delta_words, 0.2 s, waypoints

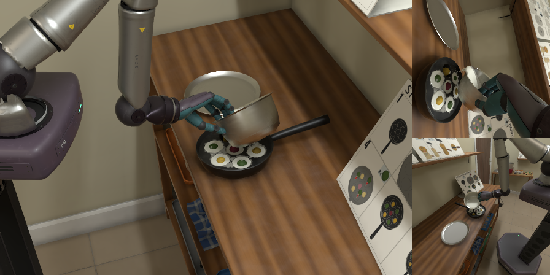R -33 988 1281, 70 70 -15, 48 -30 82, 0, tips 16 40 124, 23 52 125, 4 53 125, -12 58 121, -26 69 109. Camera 1120, -5 62 78, 100 7 0

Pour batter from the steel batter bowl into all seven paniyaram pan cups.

R left 7 up 2 away 2 tipright 1 open 1t499531484i496482491m500493497r501494498l499496500
